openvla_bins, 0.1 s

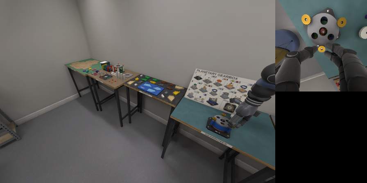R 600 207 614, 0 83 56, 93 -21 31, 22, tips 0 -23 177, 15 22 179, -15 21 178. Base. Camera 615, -1 -83 -56

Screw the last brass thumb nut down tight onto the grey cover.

128 128 128 128 132 131 20 128 129 128 128 128 128 128 128 128 128 128 128
